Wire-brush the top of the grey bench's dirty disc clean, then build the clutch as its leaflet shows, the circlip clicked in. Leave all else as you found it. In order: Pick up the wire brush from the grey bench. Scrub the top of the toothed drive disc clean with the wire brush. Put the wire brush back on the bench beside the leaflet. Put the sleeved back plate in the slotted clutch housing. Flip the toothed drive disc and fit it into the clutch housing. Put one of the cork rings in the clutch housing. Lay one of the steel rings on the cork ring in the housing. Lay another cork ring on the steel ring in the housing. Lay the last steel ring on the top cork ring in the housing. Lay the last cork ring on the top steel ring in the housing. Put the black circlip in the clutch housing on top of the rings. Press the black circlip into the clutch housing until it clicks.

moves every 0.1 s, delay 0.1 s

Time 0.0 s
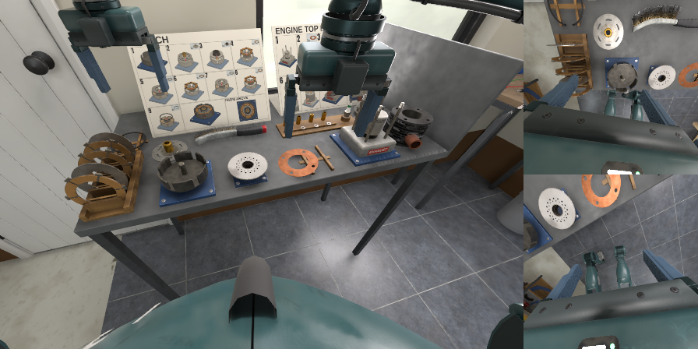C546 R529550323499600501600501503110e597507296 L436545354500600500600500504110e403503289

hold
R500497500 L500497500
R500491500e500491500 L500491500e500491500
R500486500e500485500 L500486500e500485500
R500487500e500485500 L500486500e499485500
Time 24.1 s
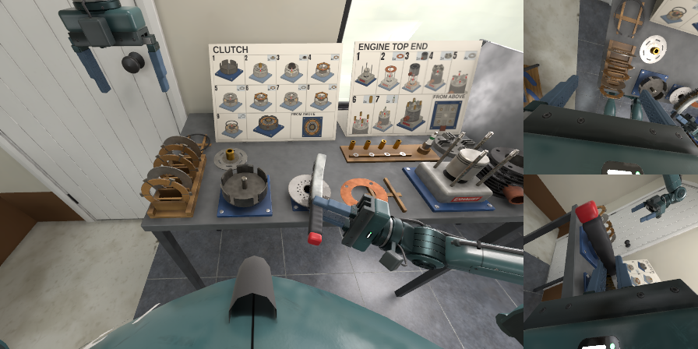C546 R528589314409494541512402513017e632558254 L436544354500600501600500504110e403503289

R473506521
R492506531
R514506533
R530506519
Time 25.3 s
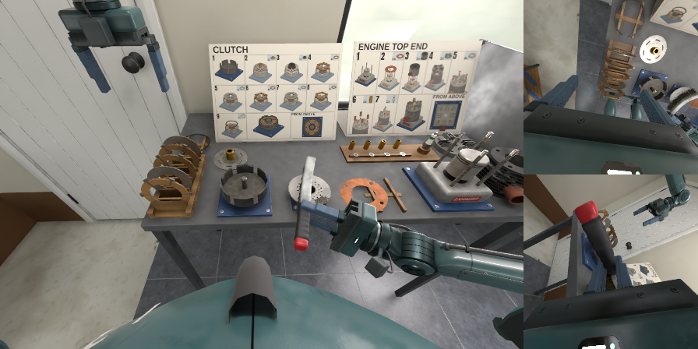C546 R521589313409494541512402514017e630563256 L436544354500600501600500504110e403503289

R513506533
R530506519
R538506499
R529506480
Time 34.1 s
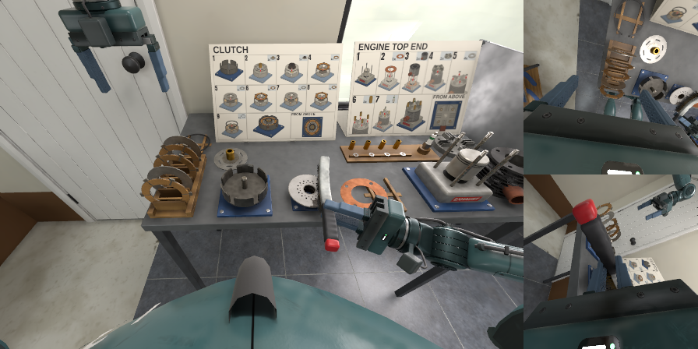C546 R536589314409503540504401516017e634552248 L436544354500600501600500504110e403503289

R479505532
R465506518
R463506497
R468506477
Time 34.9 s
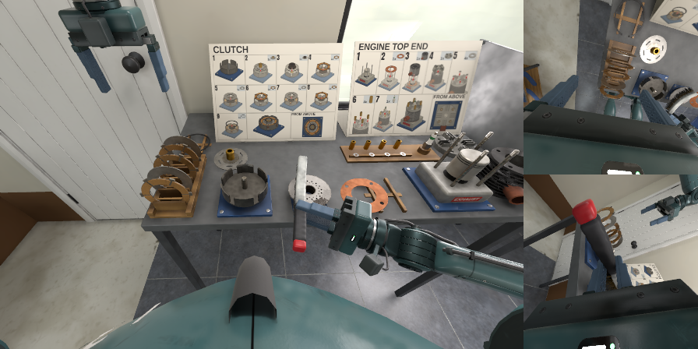C546 R522589310409502541504401514017e630567250 L436545354500600500600500504110e403503289

R539503504
R534503523
R518503535
R498503540
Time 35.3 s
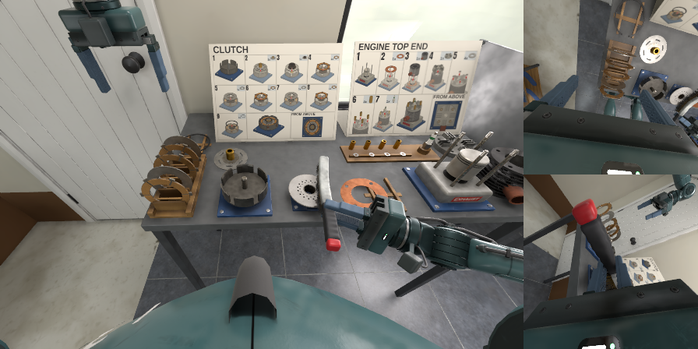C546 R536589314409503540504401516017e634554246 L436544354500600501600500504110e403503289

R479504532
R465505518
R462506497
R468507477
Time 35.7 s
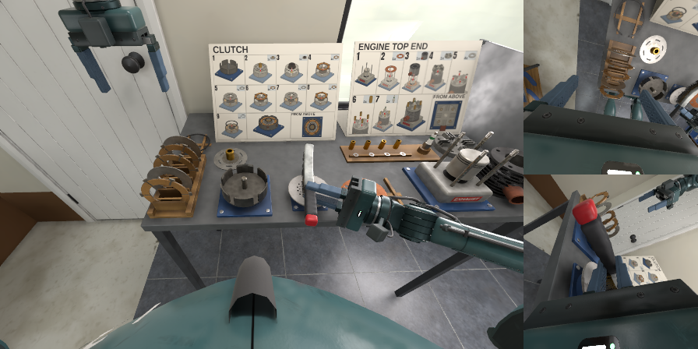C546 R524589324409503541504401515017e628568255 L436544354500600501600500504110e403503289

R485506464
R504506459495500500500
R523505468
R538504482
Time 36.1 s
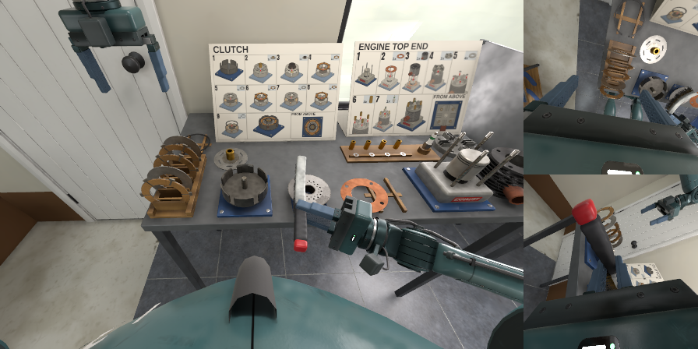C546 R523589310409502541504401515017e631567244 L436544354500600501600500504110e403503289

R540503503
R534503523
R517502536
R498503541
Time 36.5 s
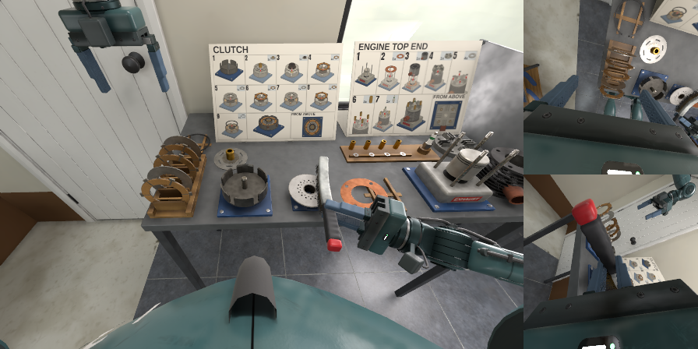C546 R536589314408503540504401516017e634557243 L436544354500600501600500504110e403503289

R478504532
R464506517
R462506496497500500500
R468507477
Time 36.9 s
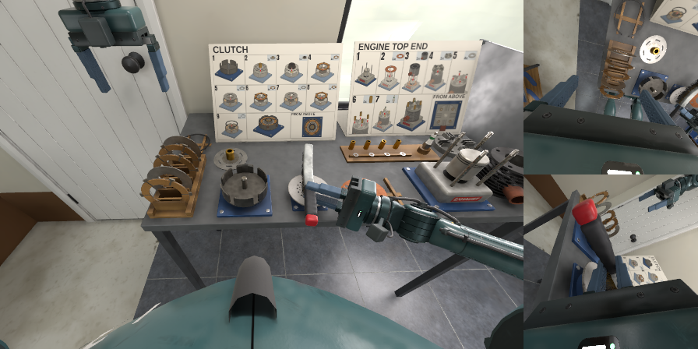C546 R524589324409503541503401515017e628570253 L436544354500600501600500504110e403503289

R485507464
R505506459
R524505468495500500500
R538504483495501500500
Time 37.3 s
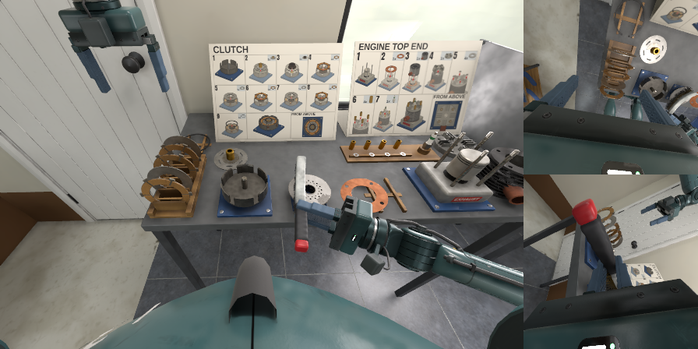C546 R522589311409502541504401515017e628572246 L436545354500600500600500504110e403503289

R540503503
R533502523
R516502535
R498503540
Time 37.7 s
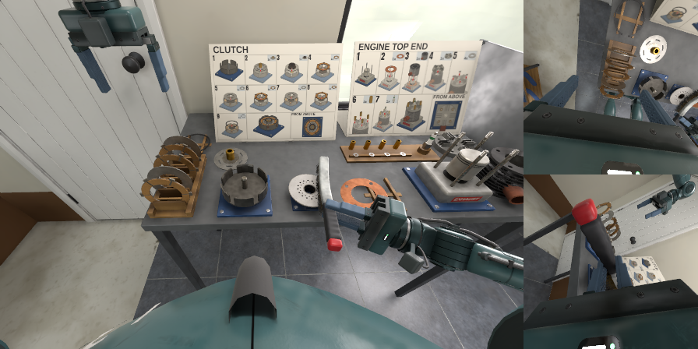C546 R536589314409503540504401517017e633560240 L436544354500600501600500504110e403503289

R478504532498500499500
R464505518
R462506497
R468506477
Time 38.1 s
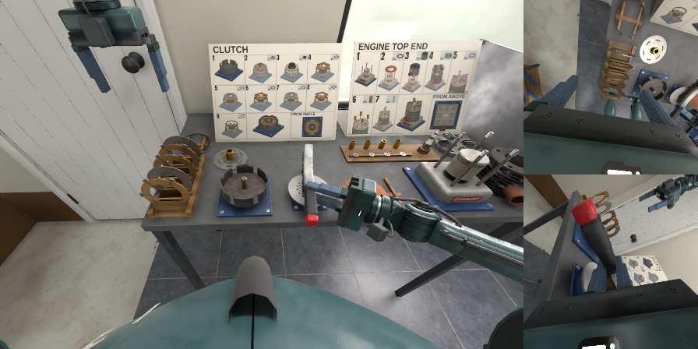C546 R525589325409504541503401516017e628570251 L436544354500600501600500504110e403503289

R486506466
R508506464
R514505475495500500500
R508505489
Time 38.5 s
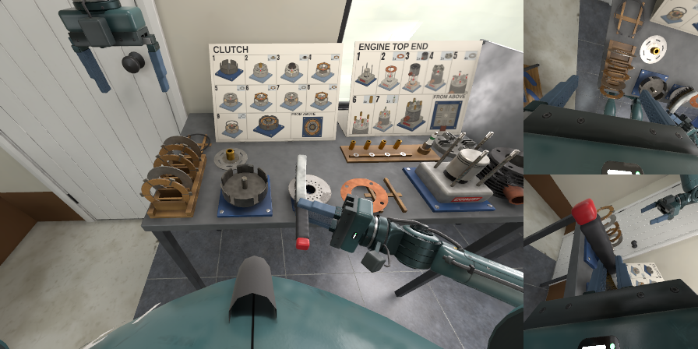C546 R522589312409503541504401514017e628573245 L436545354500600500600500504110e403503289

hold
hold
hold
R514505495496501499500
R531506490495501498500
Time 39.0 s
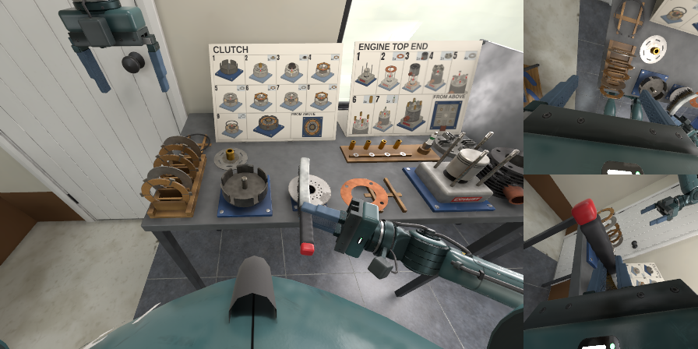C546 R523589311409503540504401515017e629572242 L436545354500600501600500504110e403503289

R538505501496501497500
R534505520
R519504535496501499500
R500504542
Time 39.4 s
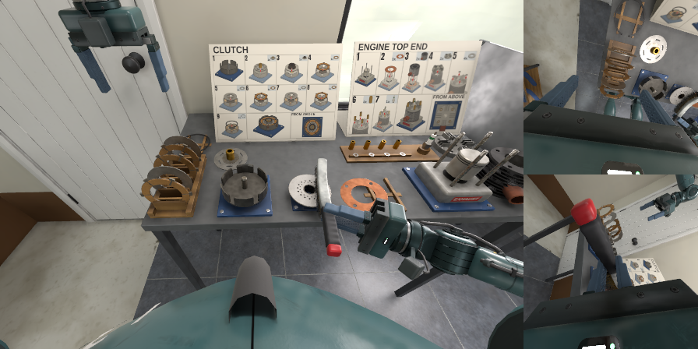C546 R535589312408505540502401516017e633561238 L436544354500600501600500504110e403503289

R481504534
R465505520
R462505499497500499500
R467505478
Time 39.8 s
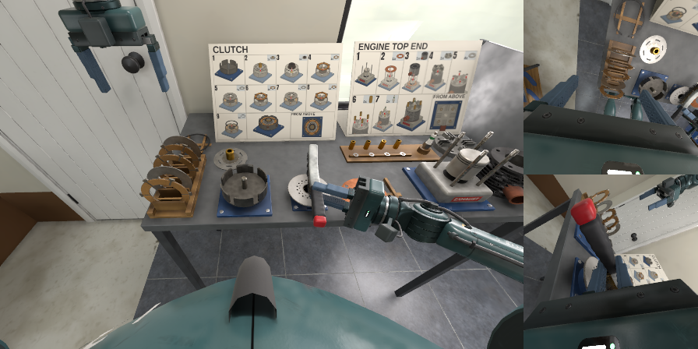C546 R529589326409505541502401516017e628571249 L436544354500600501600500504110e403503289

R483505464
R502504459
R523504468496500500500
R538504481
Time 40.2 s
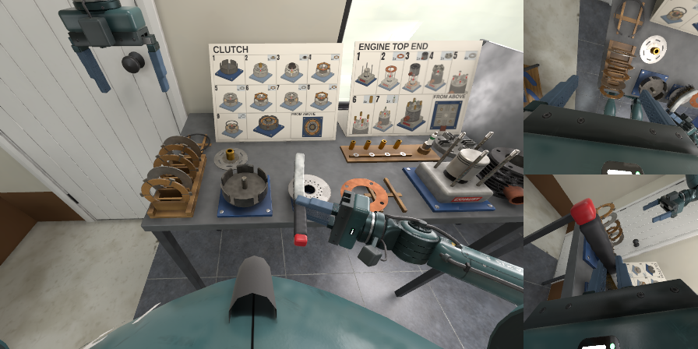C546 R522589311409505541502401516017e629571239 L436545354500600500600500504110e403503289

R540505501496501499500
R535504521
R519504535
R500504541
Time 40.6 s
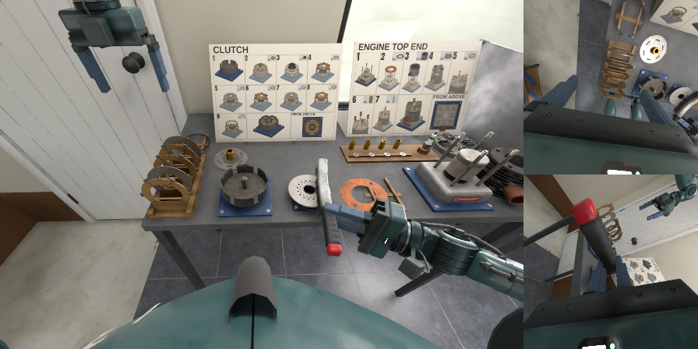C546 R536589312409504540503401516017e632564236 L436544354500600501600500504110e403503289

R480504533497500499500
R465505519
R462505499
R466504479
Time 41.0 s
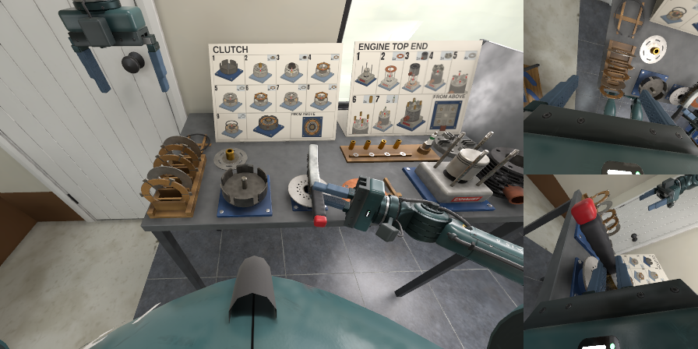C546 R527589325409505541502401516017e627574250 L436544354500600501600500504110e403503289

R483505465
R503504459
R523504467
R537504480496501499500
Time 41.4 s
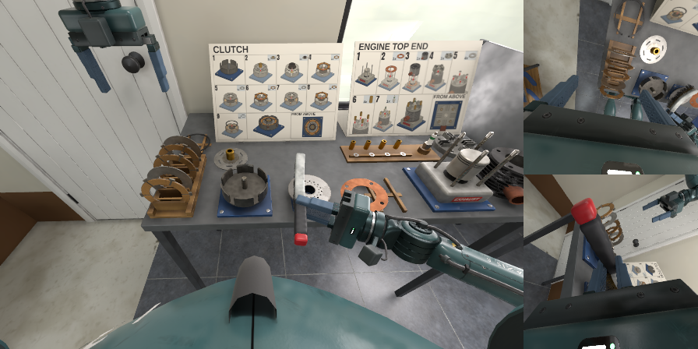C546 R522589311409505541502401516017e629572238 L436545354500600500600500504110e403503289

R540504501
R535504521
R519503535
R499504541497501499500
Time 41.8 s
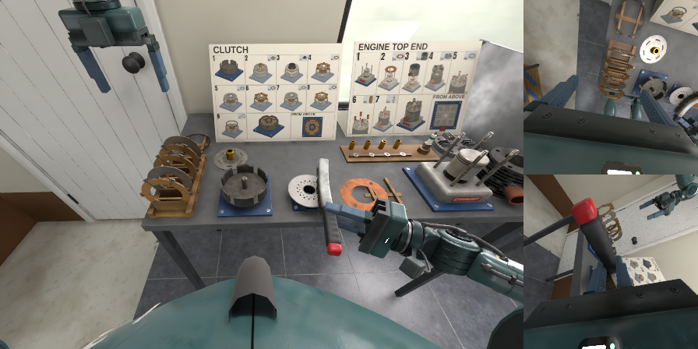C546 R536589312409505540502401516017e632566234 L436544354500600501600500504110e403503289

R480504533
R465504519497500499500
R462504498
R466505479
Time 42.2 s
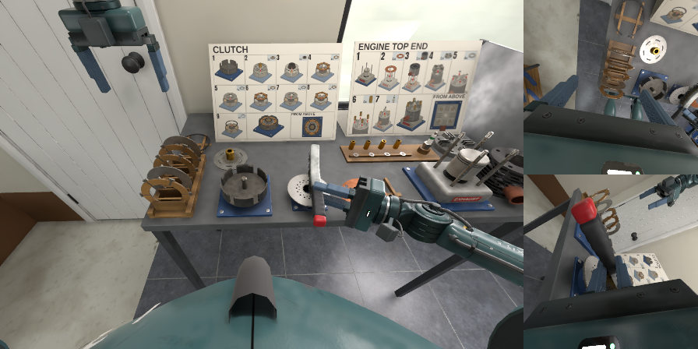C546 R529589326409506541502401517017e627573248 L436544354500600501600500504110e403503289

R485505467
R506504464
R513504474
R507504488
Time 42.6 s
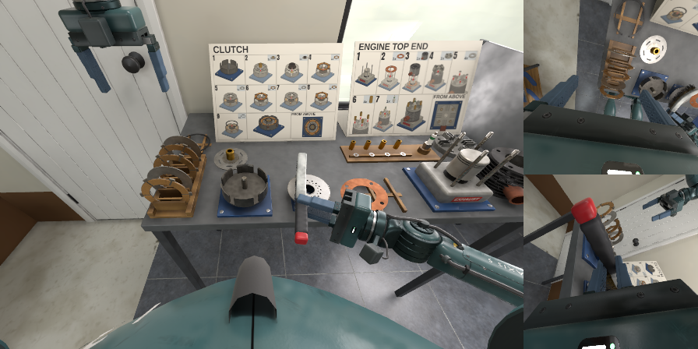C546 R523589313409505541502401516017e628574240 L436544354500600500600500504110e403503289

hold
hold
R501496499
R501488501498499499500
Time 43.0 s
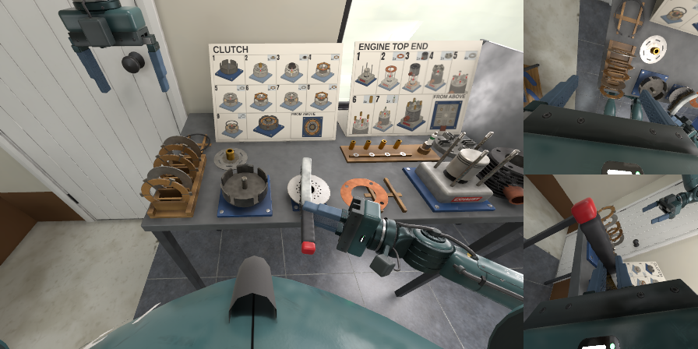C546 R523589311409505541502401516017e628573239 L436545354500600500600500504110e403503289

R501484511504495494500
R501486521511490489500e502486530
R502492528514487486500e496496532
R502499531515485484500e491503534
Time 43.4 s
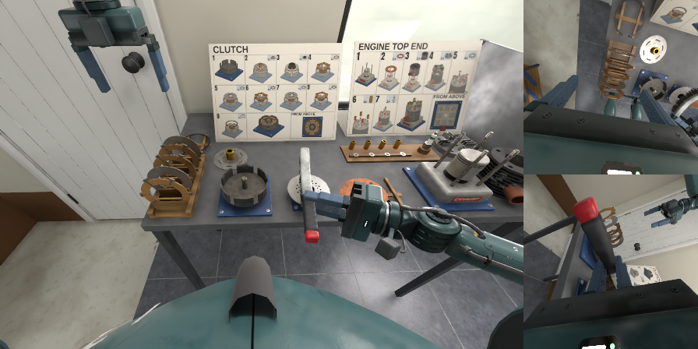C546 R524584316407511534492401511017e630566248 L436544354500600500600500504110e403503289

R502501533516485483500
R502502533517485483500
R503502532517485484500
R503503532516484484500
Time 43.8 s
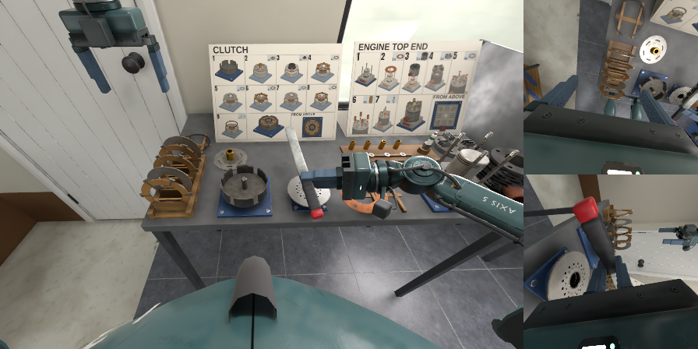C546 R525584330406529517468407483017e625569263 L436545354500600501600500504110e403503289

R504504531516484484500
R504505530516484484500 L501501500
R504507529515484484500 L505505502500499500500
R504508529514483483500 L512511505500497500500
